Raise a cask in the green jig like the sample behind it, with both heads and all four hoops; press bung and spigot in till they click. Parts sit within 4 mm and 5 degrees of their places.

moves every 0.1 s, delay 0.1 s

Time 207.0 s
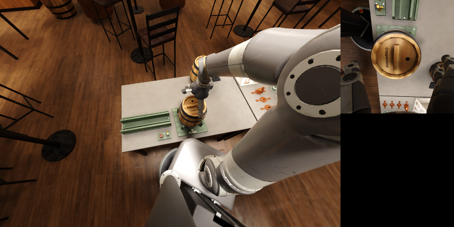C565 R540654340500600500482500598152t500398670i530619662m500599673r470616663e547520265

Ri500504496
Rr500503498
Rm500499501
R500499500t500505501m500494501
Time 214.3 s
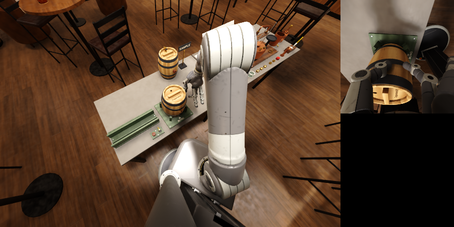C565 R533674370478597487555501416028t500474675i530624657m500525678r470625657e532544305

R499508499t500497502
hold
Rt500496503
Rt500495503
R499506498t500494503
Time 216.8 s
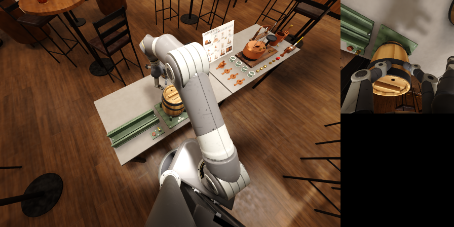C565 R489666382522597487552500586030t500472676i530624657m500525678r470625657e512557310

R501513500
R499512500
R499512500
R499512501
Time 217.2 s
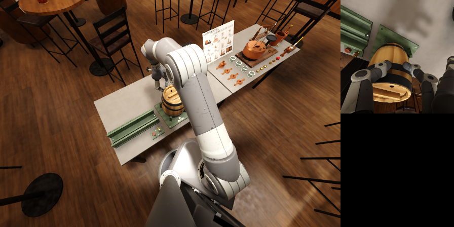C565 R489672382522597486552500585030t500472676i530624657m500525678r470625657e511560311

R500510500
R500507500
R500503500
R500500500
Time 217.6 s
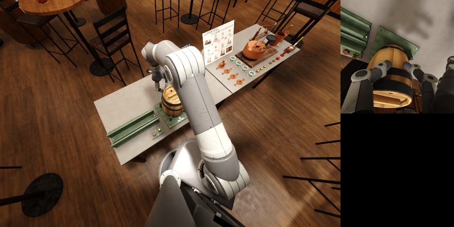C565 R488675382522597486552500585030t500472676i530624657m500525678r470625657e511562312

R498494500500499500500
R494486499500496500500
R484477491500485500500
R475472480500473500500
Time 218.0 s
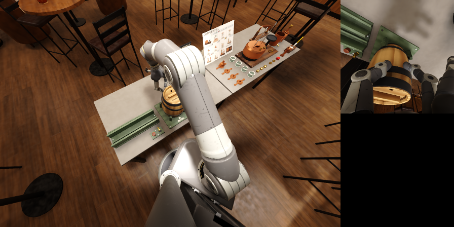C565 R486671381523597488547500588030t500472676i530624657m500525678r470625657e510561311

R474475467500463500500
R481482458500458500500
R490491454500456500500
R497496452500456500500
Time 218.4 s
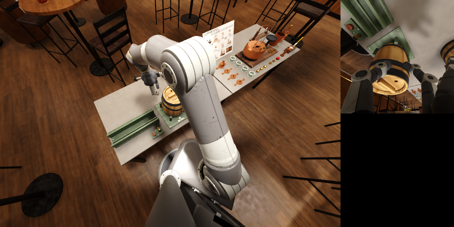C565 R477662367525597502491500600030t500472676i530624657m500525678r470625657e510547299

R506499452500457500500
R514500454499457499500
R522500458499457499500
R528500462499457500500
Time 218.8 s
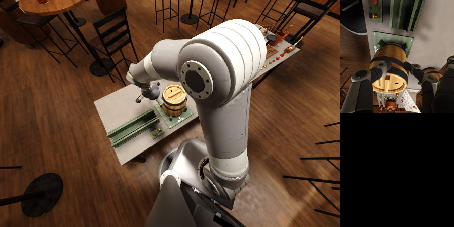C565 R480662347519597518430500572030t500472676i530624657m500525678r470625657e519532283

R532500468499460500500
R533500476499464500500
R529501487499470500500
R524503497500478499500
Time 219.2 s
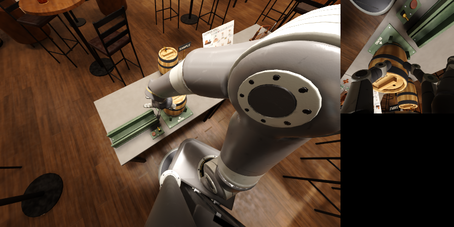C565 R493662334505597525402500519030t500472676i530624657m500525678r470625657e533523269

R514506504500488499500
R505510507499495500500
R501513507
R501515504
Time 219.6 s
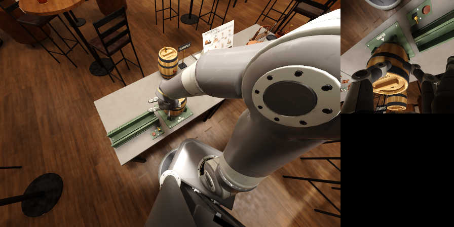C565 R499665336501597526400500502030t500472676i530624657m500525678r470625657e538522268

R500514501
R500513499
R500512498
R501511499
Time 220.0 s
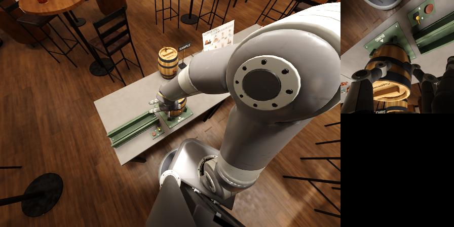C565 R499671336501597525400500502030t500472676i530624657m500525678r470625657e535524273

R500509499
R500508500t500499500
hold
R500504500
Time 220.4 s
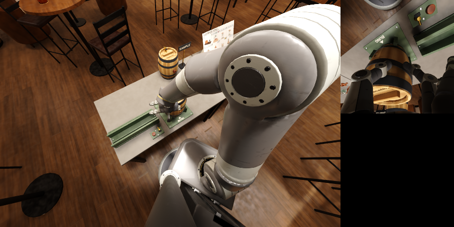C565 R499674336502597526400501503028t500474675i530624657m500525678r470625657e533525276

R500499498t500498501
R500492496
R500481493
R500473491502500500500
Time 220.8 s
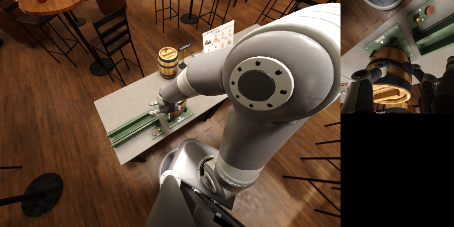C565 R499671334501597526400501503030t500472676i530624657m500525678r470625657e534524273

R500472494508500500500
R499475497514500500500
R500481499514500499500
R500487500511500499500
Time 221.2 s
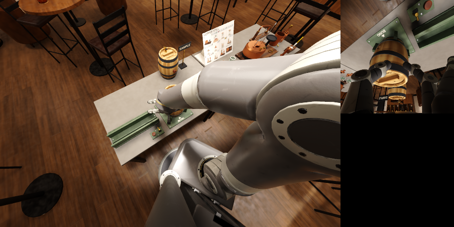C565 R499660332501592539400500502030t500472676i530624657m500525678r470625657e538520260

R500494501507500500500
hold
hold
hold
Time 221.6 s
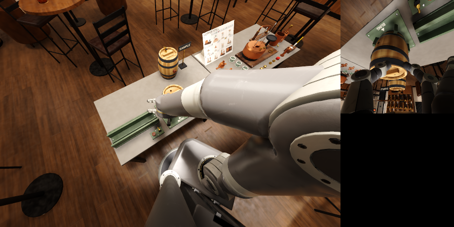C565 R499657333501588547400500502030t500472676i530624657m500525678r470625657e539519255

R493504503494507501500
R485508506488515502500
R475510513485525503500
R467510518485534504500
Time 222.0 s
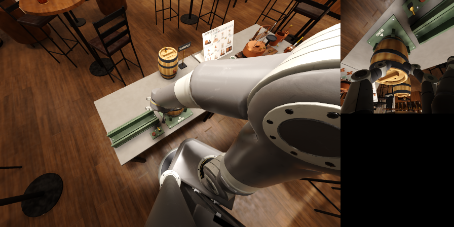C565 R494660334506593536402499519030t500472676i530624657m500525678r470625657e536520260

R466506525490540503500
R469502533497542501500
R474500538500543500500
R481500542501543500500
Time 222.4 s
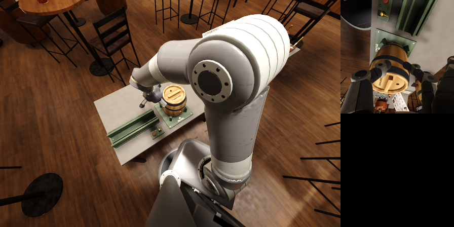C565 R480662346519597517431501572030t500472676i530624657m500525678r470625657e523529280

R490500546501542500500
R497500548501542501500
R504500547501542501500
R511499544501541500500
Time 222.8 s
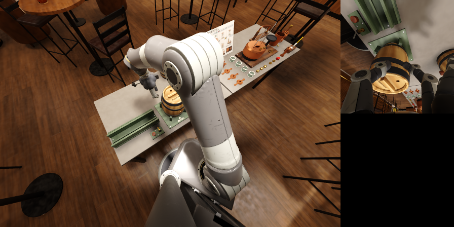C565 R477662366526597501491501600030t500472676i530624657m500525678r470625657e512543295

R517499537501536500500
R521500528501530501500
R521501517501522500500
R517503508500514500500
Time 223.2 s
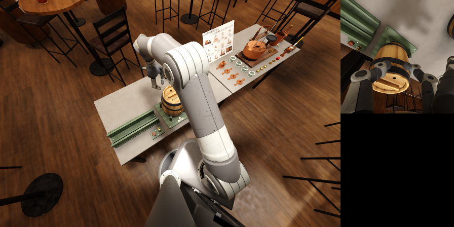C565 R484662380523597489542501591030t500472676i530624657m500525678r470625657e510555307

R512508502500507500500
R508512498
R504514497
R501513498
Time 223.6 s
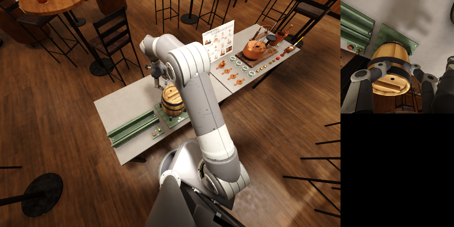C565 R489666381522597486551501586030t500472676i530624657m500525678r470625657e512557310

R500513500t500501500
R500512501
R500514501
R500515501
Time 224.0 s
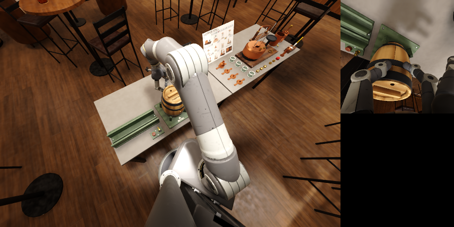C565 R488671381522597486551501586029t500473676i530624657m500525678r470625657e512559311

R500513501
R500511500t500499501
R501508500
hold
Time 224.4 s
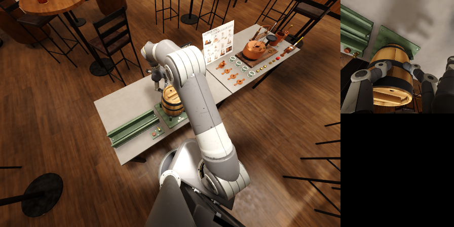C565 R488674381522597486551501586029t500473675i530624657m500525678r470625657e511562313

hold
R502505500
R502506500t500498501
hold
R502506500
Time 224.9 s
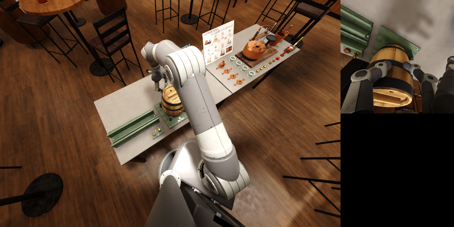C565 R488675382521597486551501586029t500473676i530624657m500525678r470625657e511562313

hold
hold
R502504499
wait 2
R501498501
R499491502502499499500
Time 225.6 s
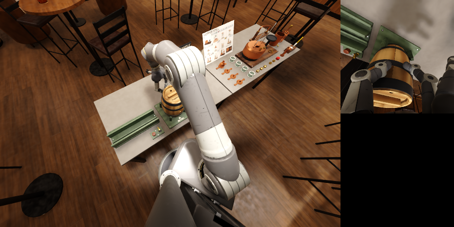C565 R488675381521597486551501586029t500473676i530624657m500525678r470625657e511562313

R495480504
R493472504500500497500t500501500
R496471503496500492500
R498475502493500488500
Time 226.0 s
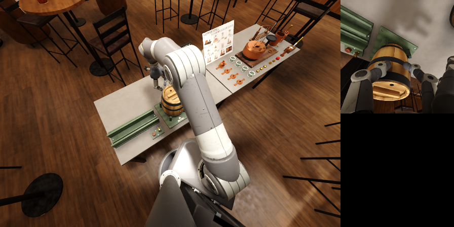C565 R486668383524596487550499586031t500471676i530624657m500525678r470625657e510561311

R499482501493500487500
R499488499494500489500
R500494498496500494500
hold
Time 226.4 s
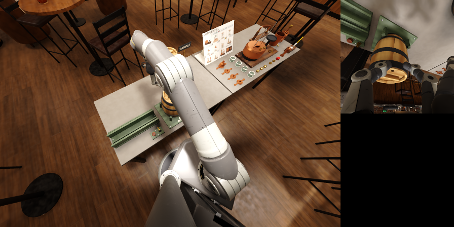C565 R486659383539590479550499586030t500472676i530624657m500525678r470625657e503570313

R501499500499500499500
hold
R500501500
hold
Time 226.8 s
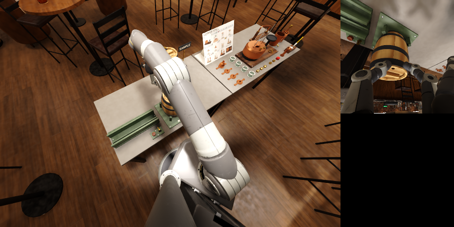C565 R486658383541588477550499586030t500472676i530624657m500525678r470625657e502572314

hold
R501495500503500505500
R502490499506500511500
R504484498510500517500
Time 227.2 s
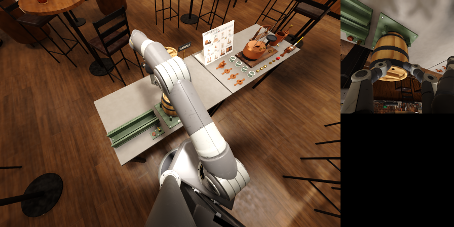C565 R486658383539590478550499586030t500472676i530624657m500525678r470625657e504569313

R503482498512500520500
R502481498512500521500
R502485498510500518500
R502489499507500513500
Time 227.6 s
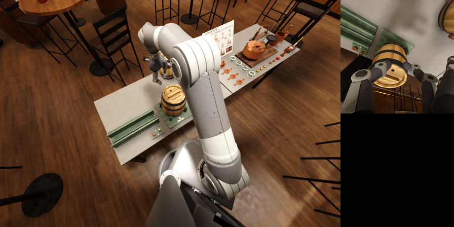C565 R486651383512599494550499587030t500472676i530624657m500525678r470625657e517548304

R500494500504500507500
hold
hold
hold
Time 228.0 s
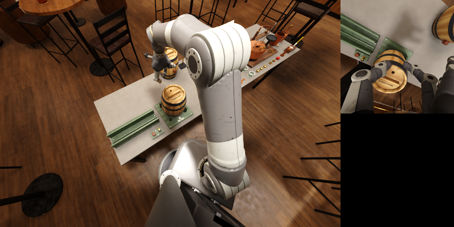C565 R486648383500600501550499586030t500472676i530624657m500525678r470625657e524541299

hold
hold
B495500498
B483500493
B468500486
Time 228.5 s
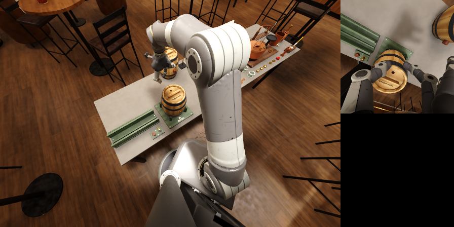C565 R486648382500600500550500586030t500472676i530624657m500525678r470625657e523541298

B455501481
B448501478
R501500500 B448501478
R501500500 B455501481
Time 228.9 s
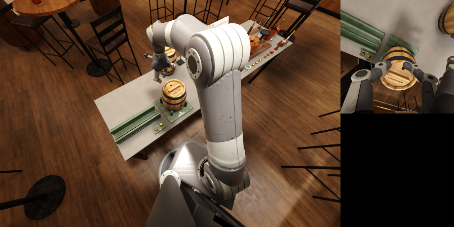C565 R486648383500600501550499586030t500472676i530624657m500525678r470625657e524541299

R501500500 B466501485
B481500493
hold
hold
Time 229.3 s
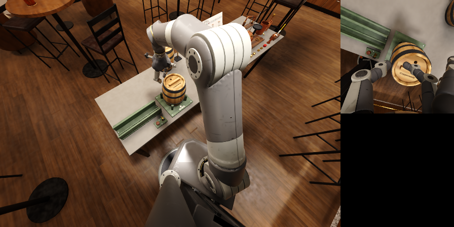C565 R487648383500600501550499586030t500472676i530624657m500525678r470625657e524541300

hold
hold
hold
hold
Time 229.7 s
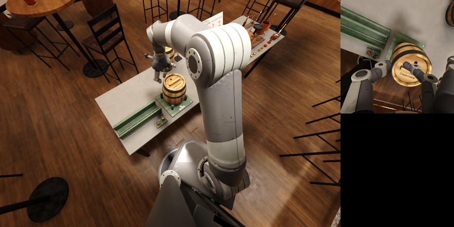C565 R487648383500600501550499586030t500472676i530624657m500525678r470625657e524541299

hold
R500500500
hold
hold
R500500497500495500500t500494499m500506500
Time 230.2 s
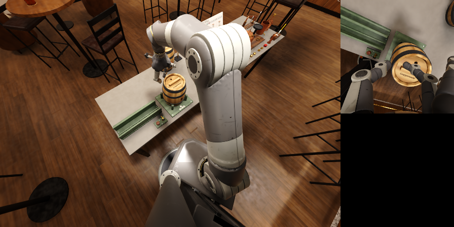C565 R487648383500600501550499586030t500472676i530624657m500525678r470625657e524541299

R499500492500488500500
R497499485500478500500t500495500
R496499480500468500500
R494499474500460500500
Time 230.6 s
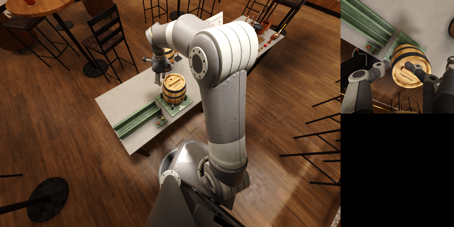C565 R486648378500600501526499596040t500467676i530624657m500531678r470625657e525539297

R494501471499455500500
R494506471499453500500
R494512473500453499500
R494522475500453499500
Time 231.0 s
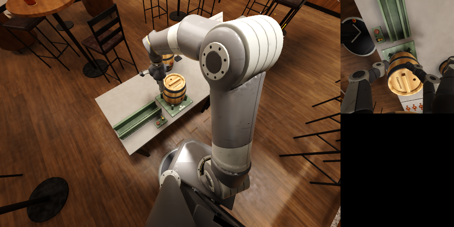C565 R483650366500600500459500591041t500467676i530624657m500531678r470625657e530534293

R495530476499452500500
R495530476499452500500
R495526476500453500500
R494522474500453500500
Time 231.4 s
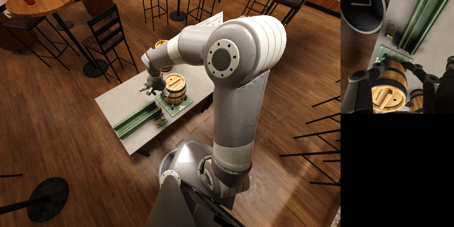C565 R480662355500600500408500539041t500466676i530624657m500531678r470625657e532535293

R494521474500453500500
R495526476500453500500
R496533477500453500500
R496539478499453500500
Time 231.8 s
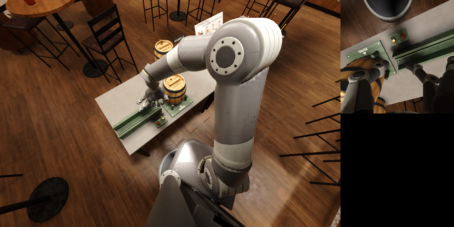C565 R478673344500600500405500467041t500466676i530624657m500531678r470625657e534536297

R495542479500453500500
R495544479500453500500
R495543479500454500500
R496539481500458501500
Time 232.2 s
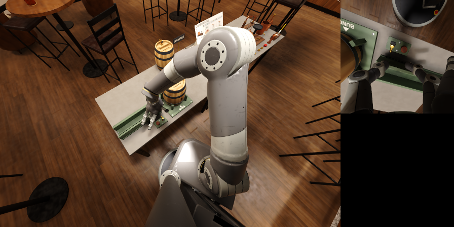C565 R476692334501600500452500412041t500466676i530624657m500531678r470625657e532545306

R497533484500464501500
R498523489500475500500
R498514493500485500500
R500506497501493500500
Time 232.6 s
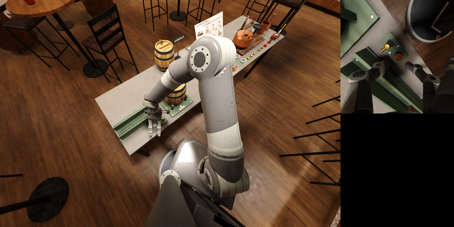C565 R475705328500600500498500400041t500466676i530624657m500531678r470625657e528554313

hold
hold
hold
R501504500
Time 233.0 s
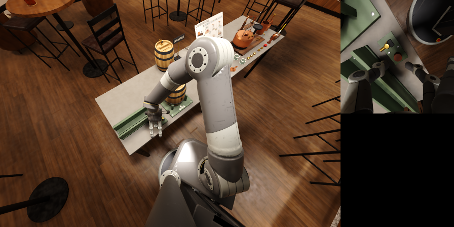C565 R475706328500600500502500400041t500466676i530624657m500531678r470625657e527555314

R501509499499501500500
R502515498
R502520498
R501520498
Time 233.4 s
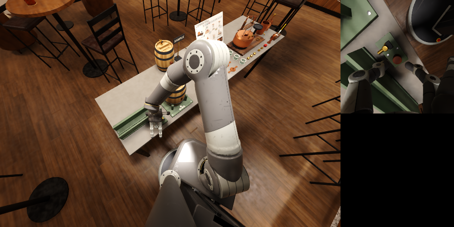C565 R475711327500600499501499400041t500466676i530624657m500531678r470625657e526557315

R501517499t500505500m500496500
R500511500m500495500
R501506500t500506500m500495500
Rt500506500m500495500
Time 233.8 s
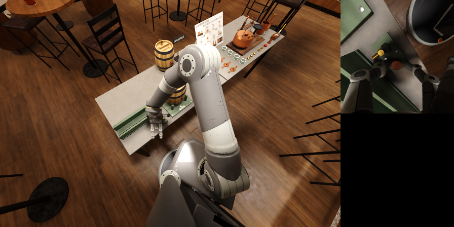C565 R475718327500600499501499400034t500470676i530624657m500528678r470625657e522562318

R500500500t500505500m500495500
Rt500505500m500495500
Rt500501500m500499500
Rt500514495i500497503m500479492r500498502
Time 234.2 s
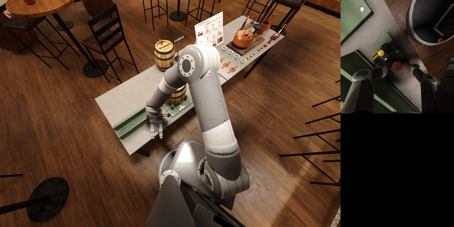C565 R475718327500600499501499400027t500474676i530624657m500524678r470625657e522562318

Rt500528487i500493506m500459479r500494505
Rt500538479m500447465r500492507
R500497500t500537480i500492506m500448466r500492506
R501493500500500501500t500537481i500492506m500447466r500492506
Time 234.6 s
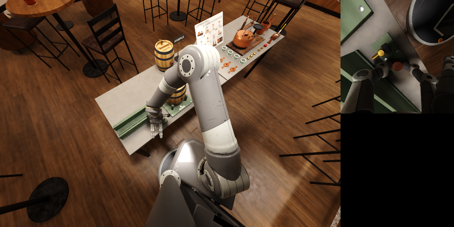C565 R476718327500600499501499400022t500477675i530618662m500522677r470619662e522562318

R503486500501501502500i500492506r500492506
R506479500502502504500t500536482i500492505r500492505
R514474501503504509500i500492505r500492505
R522472503504507514500i500492505r500493504
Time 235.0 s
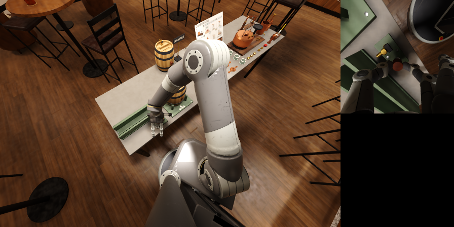C565 R477711327495600502499502400022t500477675i530609669m500522677r470609669e526557315

R526477504504508516500i500492505r500492504
R525483502503508515500
R523486501503507515500r500494503e496479476
R525488503504508517500r500494503e499486484
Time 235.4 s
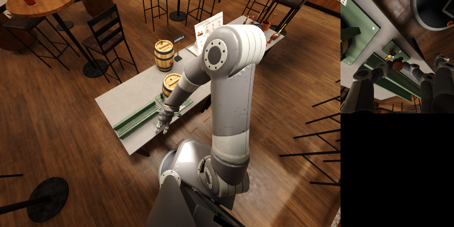C565 R487701329473596509486506401022t500477675i530600674m500522677r470600674e535543305

R530489507506510519500e518496499
R535491511507511520500
R537494512507511522500
R536497512507511523500
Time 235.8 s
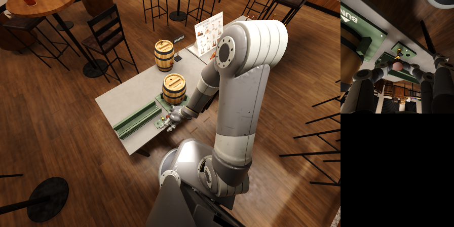C565 R500696333450583524468508405022t500477675i530600675m500522677r470596676e541540303

R536497512507511524500e557533528
R536498511506510524500
R535498511506509524500
R535499513507510524500
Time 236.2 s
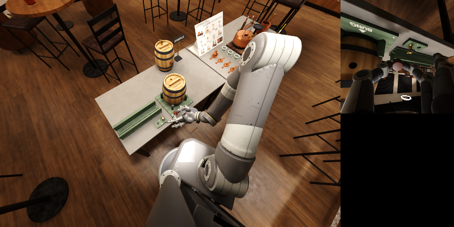C565 R516694338430559540451502413022t500477675i530600675m500522677r470595676e565553314

R531500514509511522500
R525500515511512518500
R520501517513513515500
R516503518515514513500
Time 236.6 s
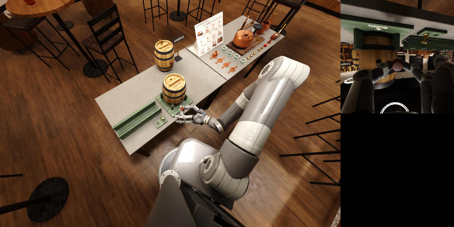C565 R529693345425530559437497422022t500477675i530600675m500522677r470595676e594573316

R513503517514513511500
R511502515513511510500
R508502512510508508500
R505502507506505506500
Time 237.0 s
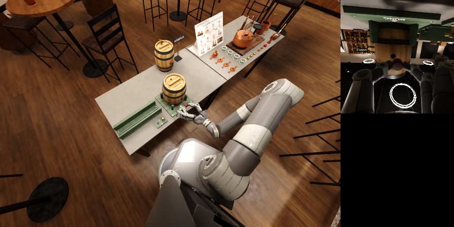C565 R535694353435506576424500435022t500477675i530600675m500522677r470595676e612595313

R502501504503503503500
R501500501
R500499500501500500500
hold
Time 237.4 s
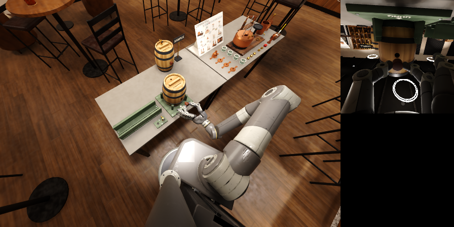C565 R536694354437500578422500437022t500477675i530600675m500522677r470595676e616603311

hold
R498500502
R497501504
R494501508499499499500
